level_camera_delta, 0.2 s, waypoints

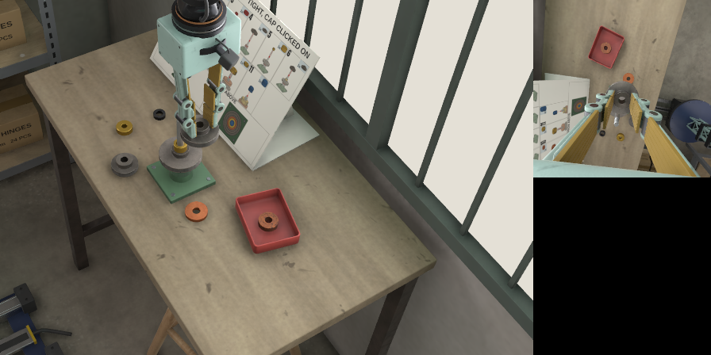R -43 1123 1034, 1 100 0, -80 1 -60, 34. Camera 1379, 6 78 62, 100 -7 0

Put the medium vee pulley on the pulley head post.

R475485538501500502466
